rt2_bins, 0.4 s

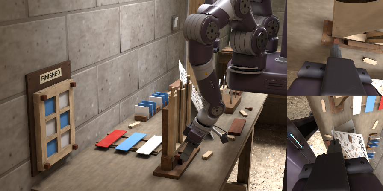R 246 31 321, 0 -1 -100, 100 0 0, 4. L 229 340 68, 42 0 -91, 0 -100 0, 0. Base. Camera -176 1761 710, 36 -89 -27, -93 -37 1

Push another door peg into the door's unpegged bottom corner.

0 127 128 128 128 128 128 254 138 128 128 129 127 128 255 128 128 128
